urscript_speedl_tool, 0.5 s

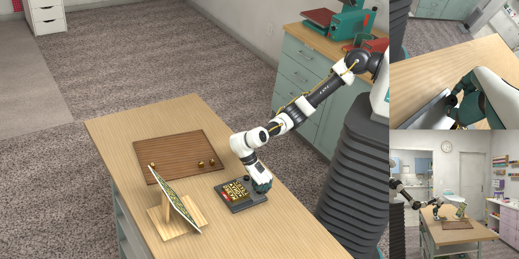R 305 1158 1125, 0 100 -1, 80 0 -60, 9, tips 14 30 124, 16 63 125, 7 45 63, -10 43 56, -22 42 51. Base. Camera 1204, 3 61 79, 100 -4 0

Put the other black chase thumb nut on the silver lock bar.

speedl(in_tool([-0.001, 0.000, 0.006, 0.00, 0.00, 0.53]), a=5)
rq_move(255)
set_thumb([0.000, 0.000, 0.000])
set_index([0.000, 0.000, 0.000])
set_middle([0.000, 0.000, 0.000])
set_ring([0.000, 0.000, 0.000])
set_little([0.000, 0.000, 0.000])
set_base([0.000, 0.000, 0.000])
